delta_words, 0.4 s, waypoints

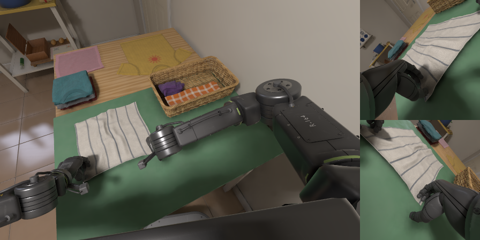R -84 558 242, 8 99 -13, -55 15 82, 37, tips 13 14 105, 18 63 105, 3 64 105, -11 64 102, -23 66 92. L -324 561 175, -2 100 6, 20 6 -98, 23, tips 13 -24 104, 18 -61 105, 3 -58 105, -10 -54 102, -23 -56 92. Base. Head -8 55. Camera 1374, 0 82 57, 100 0 0

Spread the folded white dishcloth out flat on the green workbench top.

R left 12 up 23 away 21 tipaway 0 open 1t499500500i500501501m500500500r501500499l500500500 L left 6 up 22 away 13 open 4t500505501i500499500m500497500r500497500l500496500 B499500500
